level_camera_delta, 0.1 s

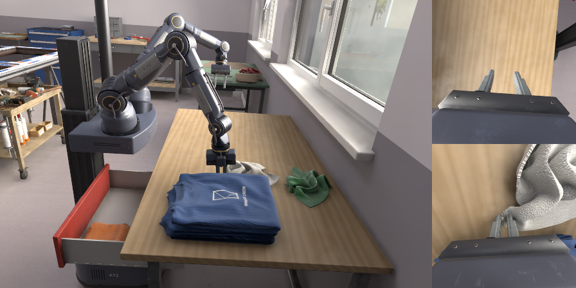R 62 606 1015, 10 100 0, 100 -10 -1, 12. L 48 405 1725, 0 91 -42, -100 0 1, 44. Base. Camera 1421, 3 41 91, 100 -7 0

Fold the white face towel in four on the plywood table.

R503501500500500499496 L500500500 B500500500
